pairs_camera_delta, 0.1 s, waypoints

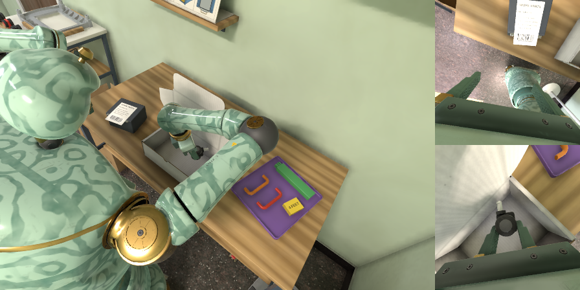R -89 25 875, 23 52 82, 33 75 -57, 38. L -477 -142 792, -11 63 77, 87 44 -24, 110. Base. Camera 779, 11 -63 -77

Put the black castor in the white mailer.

R: position x=-4 y=+23 z=+28 rotation rx=+0.4 ry=-0.1 rz=+0.1 grip=-10 | L: position x=+0 y=+0 z=+0 rotation rx=+0.0 ry=+0.0 rz=-0.1 | base forward=+0 left=+0 turn_left=+0.1
